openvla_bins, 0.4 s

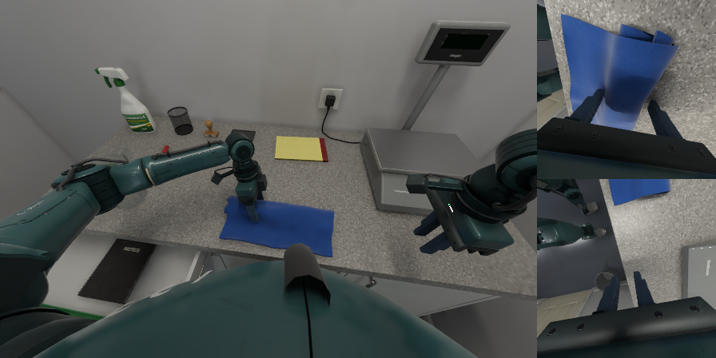R 307 118 376, 0 66 75, 16 -74 65, 26. L -34 86 593, 18 79 59, 14 -62 78, 78. Base. Head 8 48. Camera 670, 0 -67 -74

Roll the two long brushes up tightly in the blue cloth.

128 128 128 128 128 128 59 128 128 129 127 128 128 162 128 128 128 128 128
